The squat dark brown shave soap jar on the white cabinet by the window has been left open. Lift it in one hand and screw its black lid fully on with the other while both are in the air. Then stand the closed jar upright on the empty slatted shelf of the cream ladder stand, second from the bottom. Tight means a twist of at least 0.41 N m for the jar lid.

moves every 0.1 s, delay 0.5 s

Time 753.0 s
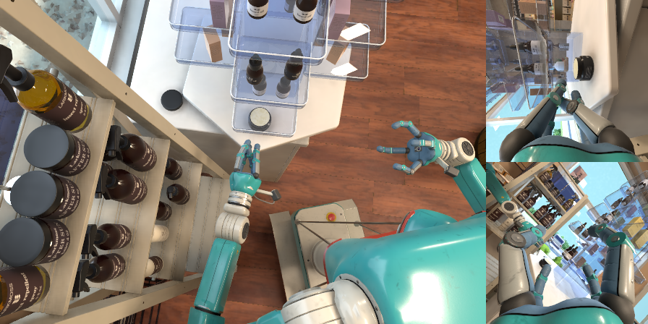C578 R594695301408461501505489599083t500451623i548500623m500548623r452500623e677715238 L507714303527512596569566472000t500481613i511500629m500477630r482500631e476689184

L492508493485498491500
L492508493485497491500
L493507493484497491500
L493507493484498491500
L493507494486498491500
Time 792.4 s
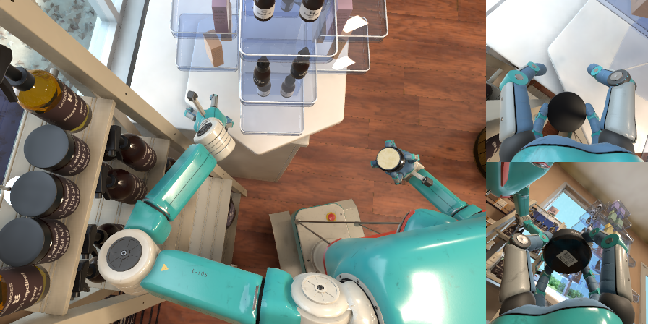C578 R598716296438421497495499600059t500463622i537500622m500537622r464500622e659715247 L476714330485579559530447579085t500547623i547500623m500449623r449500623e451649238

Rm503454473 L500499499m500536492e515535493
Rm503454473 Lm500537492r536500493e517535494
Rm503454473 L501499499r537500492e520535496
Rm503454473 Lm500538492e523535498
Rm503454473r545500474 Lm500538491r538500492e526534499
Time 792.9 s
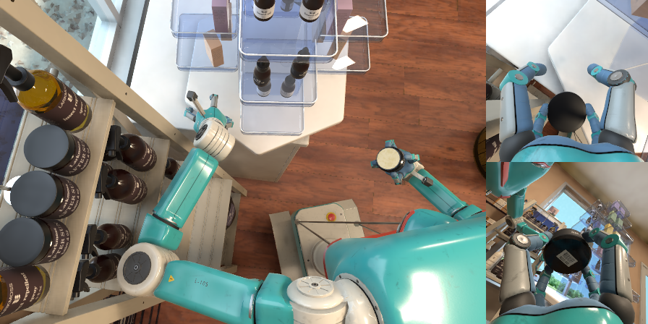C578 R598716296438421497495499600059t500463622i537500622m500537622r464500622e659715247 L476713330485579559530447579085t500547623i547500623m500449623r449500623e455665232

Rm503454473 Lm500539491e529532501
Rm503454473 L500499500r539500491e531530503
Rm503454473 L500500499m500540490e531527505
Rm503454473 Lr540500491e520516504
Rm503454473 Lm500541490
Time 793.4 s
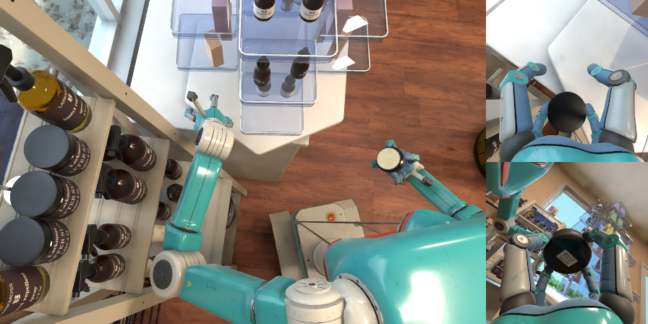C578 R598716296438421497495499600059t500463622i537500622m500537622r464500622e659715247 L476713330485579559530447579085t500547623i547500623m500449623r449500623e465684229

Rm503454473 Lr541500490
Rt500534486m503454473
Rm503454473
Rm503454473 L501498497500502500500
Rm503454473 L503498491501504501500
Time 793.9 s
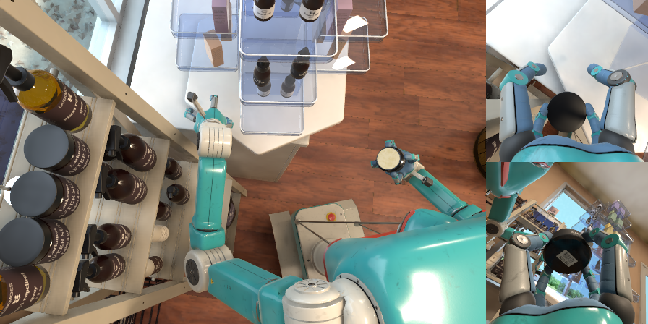C578 R598716296438421497495499600059t500463622i537500622m500537622r464500622e659715247 L476714330484579559530447579085t500547623i547500623m500449623r449500623e479698231

Rm503454473 L505498482503507503500
Rm503454473 L508497473505511504500
Ri453500472m503454473 L509496468506514504500
Rm503454473 L508496466507516504500
R500498499502502501500m503454473 L506496465509517504500
R500498499508510501500m503454473 L504495466509516503500
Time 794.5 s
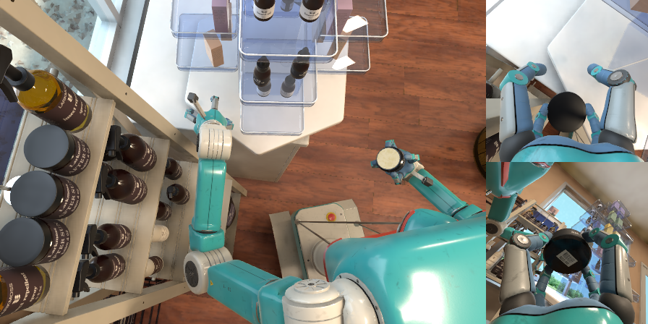C578 R598716296438421497495499600059t500463622i537500622m500537622r464500622e659715247 L477713328485578560533446578085t500547623i547500623m500449623r449500623e479698229

R500498500515519501500m503454473 L504493468509516502500e498483451
R500498500521528502500m503454473 L507493472509517500500
R500499500526534502500m503454473e493500497 L513495476509517498500
R500499500528536502500m503454473 L522495480508517497500
R500498500528536503500m503454473 L532495485506517496500
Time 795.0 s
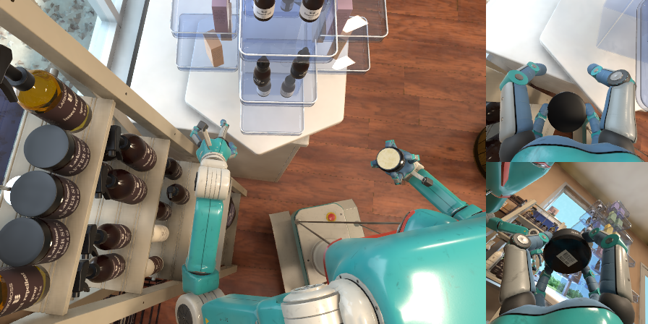C578 R598716296439421496496498600059t500463622i537500622m500537622r464500622e659715247 L481712312497570572555441559085t500547623i547500623m500449623r449500623e475696204

R500498500527536503500m503454473 L541497491504517494500
R500499500528537502500m503454473 L547498494503518493500
R500499500528536502500m503454473e500500500 L550497495503517493500
R500498500528536503500m503454473 L552496496503517493500
R500498500528536503500m503454473e503500500 L552496497502516493500
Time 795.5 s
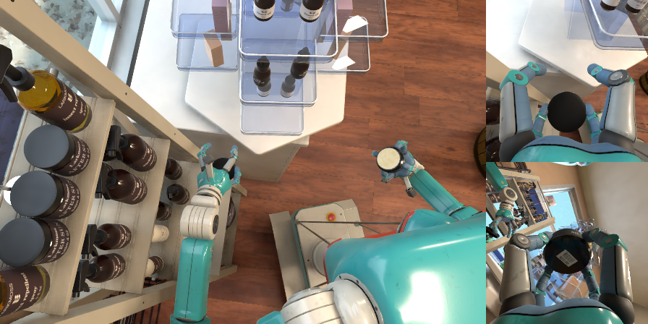C578 R598716296438421496546460579059t500463622i537500622m500537622r464500622e655715245 L488709297522557579569433529085t500547623i547500623m500449623r449500623e473685182

R499498499526535502500m503454473 L552496497501515494500
R500499500522528502500m503454473 L553495497501513494500
R500498499516520501500m503454473 L554494498500511494500
R500498500508510501500m503454473 L553495499499510494500
Rm503454473 L554494500499509495500
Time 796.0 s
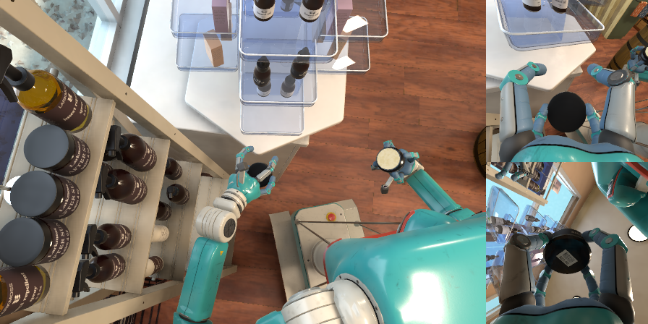C578 R599716296439421496579438505059t500463622i537500622m500537622r464500622e652714244 L515708293553547571565424502085t500547623i547500623m500449623r449500623e472684184

R500498500500500500500m503454473 L554493500499507496500
Rm503454473 L553492501498506496500
Rm503454473 L552492501498505496500
Rm503454473 L547493501498504496500
Rm503454473 L539494501498504497500
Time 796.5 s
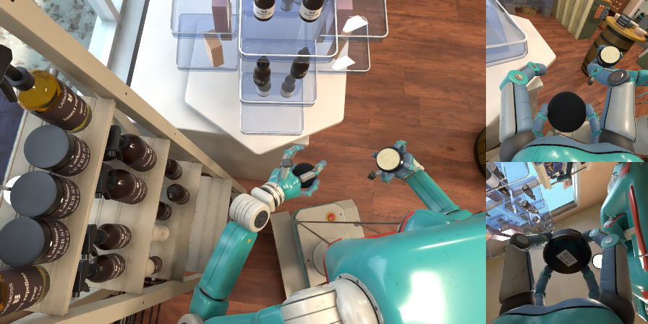C578 R598716296438421496569448450059t500463622i537500622m500537622r464500622e651714244 L544705291573539556554417487085t500547623i547500623m500449623r449500623e476694196

Rm503454473 L527496500499503498500
Rm503454473 L515498500
Rm503454473 L507498500500501499500
Rm503454473 L503498499
Rm503454473r544500474
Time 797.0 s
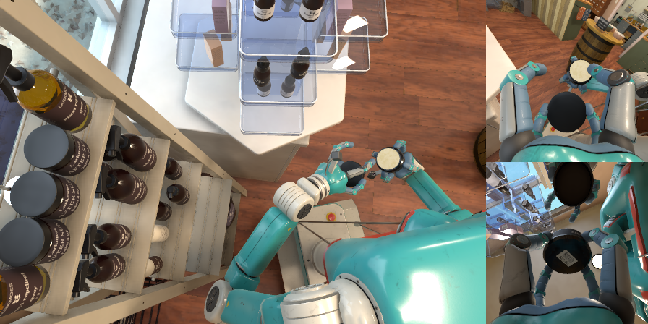C578 R598716296438421496569448450059t500463622i537500622m500537622r464500622e651714244 L573702292582535547546413484085t500547623i547500623m500449623r449500623e492708210

Rm503454473
Rm503454473 L500499500
Rm503454473
Rm503454473
Rm504454473 L502497501
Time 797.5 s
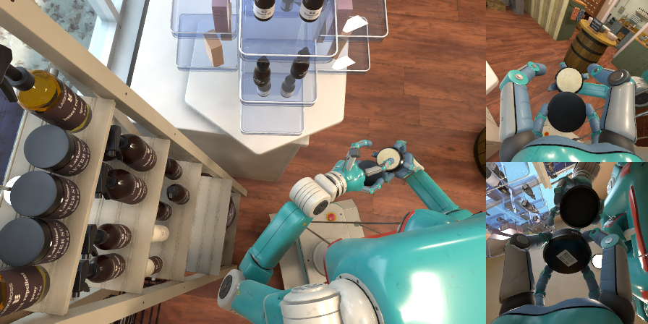C578 R598716296438421496569448450059t500463622i537500622m500537622r464500622e651714244 L581701292584533543544412483085t500547623i547500623m500449623r449500623e498710214

Rm504454473 L509494507
Rm504454473 L516490513499500500500
Rm504454473 L521487518
Rm504454473 L521488518499501501500e523504528
Rm504454473 L517493513
Rm504454473 L512499507
Rm504454473 L508504502
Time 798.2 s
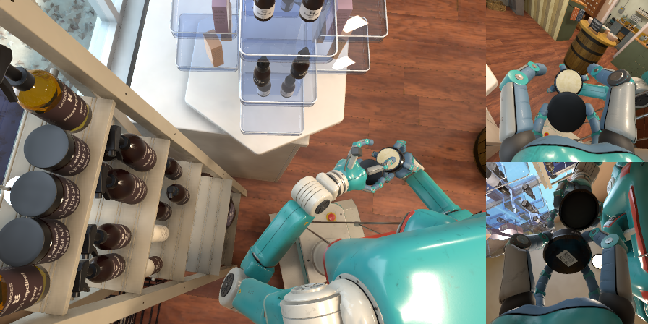C578 R598716296438421496569448450059t500463622i537500622m500537622r464500622e651714244 L583700293584533544544412483085t500547623i547500623m500449623r449500623e499711216

Rm504454473 L506504500
Rm504454473 L506502501
Rm504454473 L505500501
Rm504454473 L503500502
Rm504454473 L500501501
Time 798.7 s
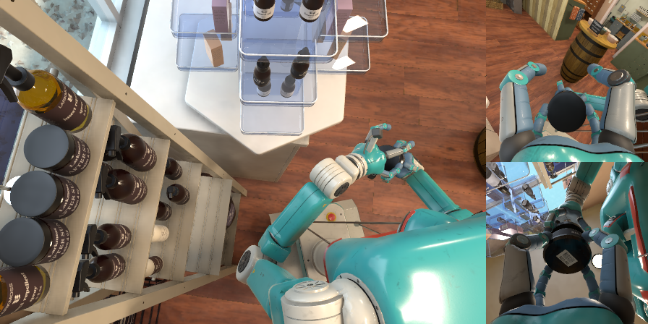C578 R598716296438421496569448450059t500463622i537500622m500537622r464500622e651714244 L593696301584535542544412484085t500547623i547500623m500449623r449500623e509713228

Rm504454473 L498501500
Rm504454473 L497502498
Rm504454473 L498502497
Rt500534485m504454473 L498502496
Rm504454473 L500501495
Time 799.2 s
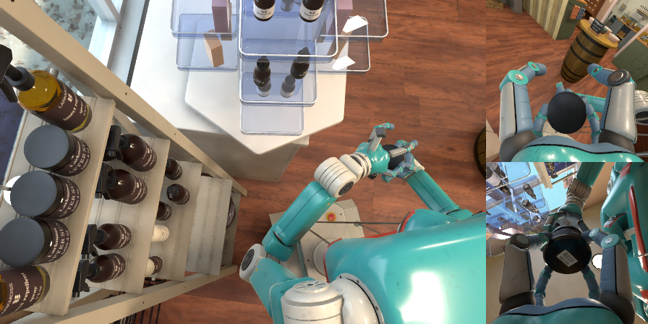C578 R599716297438421497569448450059t500463622i537500622m500537622r464500622e651714244 L595698302584535542545412484085t500547623i547500623m500449623r449500623e511713229

Rm504454473 L501499496
Ri453500471m504454473 L503497498
Rm504454473 L504497499
Rm504454473 L503500500
Rm504454473 L502501501
